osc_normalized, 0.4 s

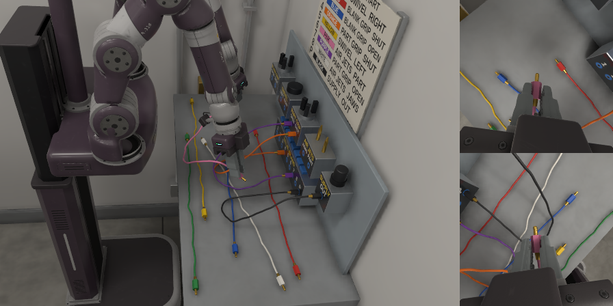R 362 -219 178, 25 -22 -94, -65 -76 1, 15. L 414 154 164, 29 31 -90, 66 -75 -5, 15. Base. Camera 175 -955 888, 16 74 -65, 99 -13 9

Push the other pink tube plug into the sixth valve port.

[0.283, -0.019, 0.110, -0.022, -0.052, 0.401, 1.00, -0.010, -0.610, -0.002, 0.047, -0.042, -0.451, 0.99, 0.000, 0.000, 0.000]
